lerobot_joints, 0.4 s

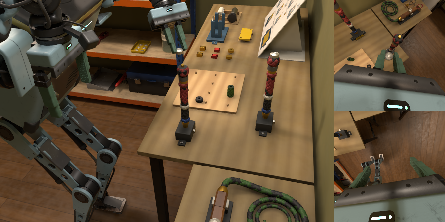R joints 26 126 27 106 131 -98 29, 382 -387 368, 0 0 -100, 0 -100 0, 110. L joints 132 32 -82 116 -99 67 41, 494 0 278, 43 -49 -76, -75 -66 0, 22. Torso joints 381. Base. Camera 750 -844 741, -27 74 -62, 95 29 -7
{"right_j1.pos": 25.5, "right_j2.pos": 125.7, "right_j3.pos": 27.0, "right_j4.pos": 106.5, "right_j5.pos": 130.8, "right_j6.pos": -97.9, "right_j7.pos": 29.3, "right_grip.pos": 100, "left_j1.pos": 132.0, "left_j2.pos": 31.7, "left_j3.pos": -81.7, "left_j4.pos": 116.3, "left_j5.pos": -98.8, "left_j6.pos": 66.8, "left_j7.pos": 41.1, "left_grip.pos": 20, "t1.pos": 380.5, "forward.pos": 0.0, "left.pos": 0.0, "turn_left.pos": 0.0}

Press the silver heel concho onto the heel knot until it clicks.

{"right_j1.pos": 25.7, "right_j2.pos": 125.7, "right_j3.pos": 27.1, "right_j4.pos": 106.4, "right_j5.pos": 130.9, "right_j6.pos": -98.0, "right_j7.pos": 29.3, "right_grip.pos": 100, "left_j1.pos": 133.9, "left_j2.pos": 24.2, "left_j3.pos": -81.0, "left_j4.pos": 109.4, "left_j5.pos": -98.1, "left_j6.pos": 68.1, "left_j7.pos": 41.8, "left_grip.pos": 0, "t1.pos": 379.5, "forward.pos": 0.0, "left.pos": 0.0, "turn_left.pos": 0.0}
